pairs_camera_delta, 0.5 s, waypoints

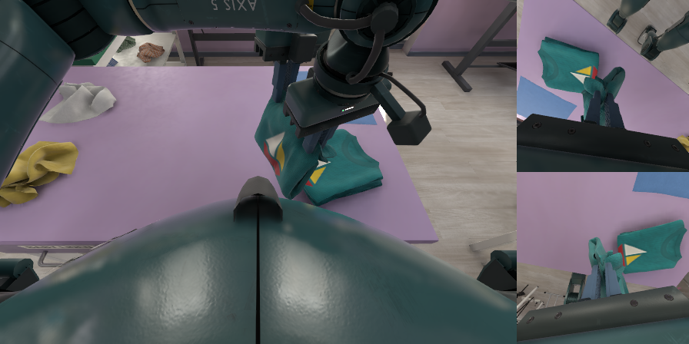R 45 -151 412, -9 65 76, 92 -23 31, 10. L 91 -47 344, -1 42 91, -93 33 -16, 9. Base. Head 0 57. Camera 1310, 0 -54 -84

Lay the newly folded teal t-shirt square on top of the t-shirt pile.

R: position x=+0 y=+0 z=+0 rotation rx=+0.0 ry=-0.1 rz=-0.2 grip=-4 | L: position x=+0 y=+0 z=+0 rotation rx=+0.0 ry=+0.0 rz=-0.2 grip=-5 | base forward=+0 left=-30 turn_left=+0.0
